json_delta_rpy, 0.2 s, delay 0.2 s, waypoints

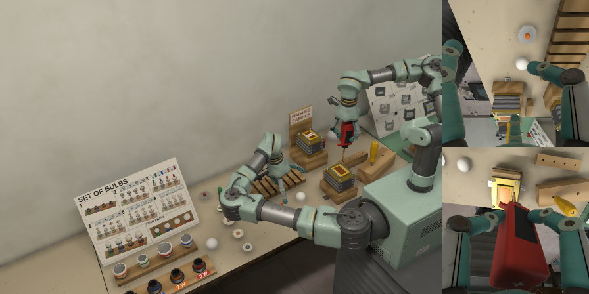R 470 -116 294, 1 -1 -100, -39 -92 1, 40, tips 0 -23 145, 22 15 145, -30 14 146. L 484 164 159, -1 -21 -98, 87 48 -11, 121, tips 0 27 146, 71 -41 147, -83 -48 140. Base. Camera -520 794 1344, 72 -28 -63, -44 -89 -12

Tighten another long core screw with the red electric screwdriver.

{"right": {"position": {"x": -56.8, "y": -1.0, "z": -5.2}, "rotation": {"roll": 0.8, "pitch": 0.0, "yaw": -24.4}, "grip": 0.17, "thumb": {"thumb_x": 0.0, "thumb_y": 10.0, "thumb_z": -4.0}, "index": {"index_x": -23.0, "index_y": -10.0, "index_z": -11.0}, "middle": {"middle_x": 32.6, "middle_y": -9.4, "middle_z": -15.0}}, "left": {"position": {"x": -0.2, "y": 0.1, "z": 0.1}, "rotation": {"roll": -0.6, "pitch": -0.1, "yaw": 0.0}, "thumb": {"thumb_x": 0.0, "thumb_y": -0.1, "thumb_z": 0.0}, "index": {"index_x": -0.4, "index_y": -0.3, "index_z": -0.1}, "middle": {"middle_x": -0.5, "middle_y": -0.1, "middle_z": -0.2}}, "base": {"forward": 0.0, "left": 0.1, "turn_left": 0.0}}
